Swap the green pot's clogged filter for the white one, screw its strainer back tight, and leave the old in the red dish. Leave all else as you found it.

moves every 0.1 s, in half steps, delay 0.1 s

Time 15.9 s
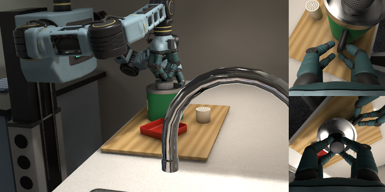C515 R515575588500600500573500568015t520486630i519517630m481511630r481490629e474535525 L523599614502576436400500497008t519512632i519488631m481488631r481512631e482587707

hold
Ri501467480m501471482r501526485 Lt500499499
Ri501467480m501471482r501525485
Ri501467480m501471482r501525485
Rt499511496i501482493m501484493r501514494
Rt500501500i500501500m500501500r500501500
R496496501t500498500i500502500m500502500r500498500
Rt500496500i500504500m500504500r500496500
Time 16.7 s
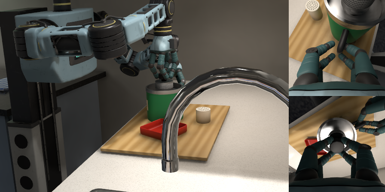C515 R514575588500600500568500573018t520485630i519519631m481512631r481489630e474535525 L523599614502576436400500497007t519512631i519488631m481488631r481512631e482587707

R497498503500514500500t499492500i500507500m500511500r500489500
R496498501500540500500t499491500i500508500m500513500r500487500
R496498501500574500500t498491500i500503500r500487500
R496498499500606500500t499498501m500504500r500492501
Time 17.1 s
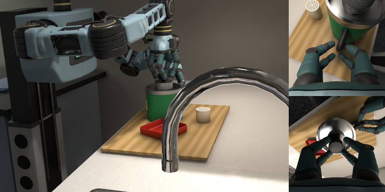C515 R514575589500600500576500564034t519476630i519526631m481523631r481478630e475534525 L523599614502576436400500497007t519512631i519488631m481488631r481512631e483587707

R497500499500628500500r500498501e497490497
R497500499500640500500r500502500
R499500498500644500500r500502500
R498498501502644499500t500501500
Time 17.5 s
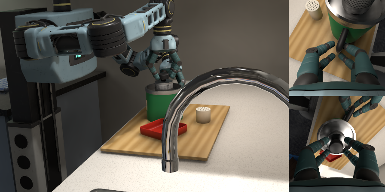C515 R514575589500600500600500498034t519475631i519525631m481525631r481474631e474533525 L523599614502576436400500497007t519512631i519488631m481488631r481512631e483588707

R498498501502644499500 Lt499500500
R497498499500642500500
R497500499500644500500
R497500499500644500500
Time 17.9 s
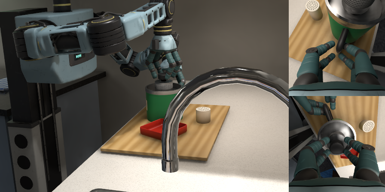C515 R514575589500600500566500425033t519475631i519525631m481525631r481475631e474532525 L523598614502576436400500497008t518512631i519488631m481488631r481512631e483588707

R497500499499644498500
R497498499500642500500
R496498499500642500500 Lt501500500
R496498501500644500500
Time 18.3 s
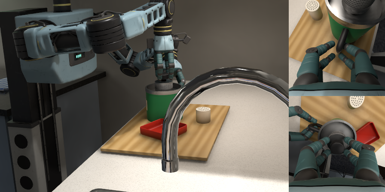C515 R514575589500600500490500401033t519475631i519525631m481525631r481475631e474531525 L523598614502576436400500497008t518512631i519488631m481488631r481512631e483588707

R498500501500644500500
R498500501500644500500 Lt500499500
R497500499500644500500
R497498499500644500500
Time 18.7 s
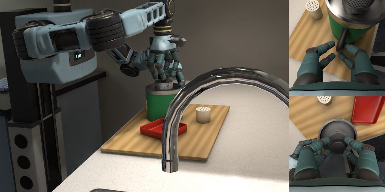C515 R514575589500600500420500440033t519475631i519525631m481525631r481475631e474529525 L523599614502576436400500497008t519512631i519488631m481488631r481512631e483588707

R497498499500644500500
R497498499500644500500
R497498499500644500500
R497500499500642500500
